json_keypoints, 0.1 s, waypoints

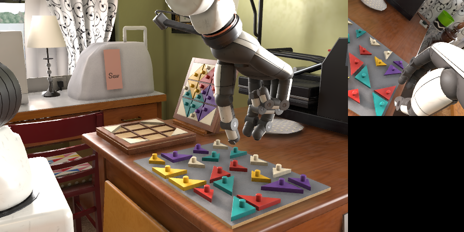R 504 -130 175, 2 1 -100, 98 17 2, 28, tips 22 42 176, 33 91 178, 9 91 178, -14 57 94, -31 55 85. Camera 89 -664 371, 44 87 -24, 89 -45 0
{"arm": {"points": [501.4, -131.5, 294.7, 480.2, -134.5, 174.2, 527.5, -126.3, 175.2], "thumb": [21.7, 41.8, 176.4], "index": [33.4, 91.2, 177.8], "middle": [8.6, 91.0, 177.5], "ring": [-14.1, 56.9, 94.1], "little": [-30.6, 55.2, 84.9]}}

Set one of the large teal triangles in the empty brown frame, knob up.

{"arm": {"points": [501.0, -130.7, 252.8, 479.9, -134.3, 132.3, 527.7, -126.3, 133.5], "thumb": [21.7, 41.6, 176.5], "index": [33.4, 91.5, 177.8], "middle": [8.6, 91.2, 177.6], "ring": [-14.2, 57.0, 93.3], "little": [-30.3, 55.0, 84.8]}}
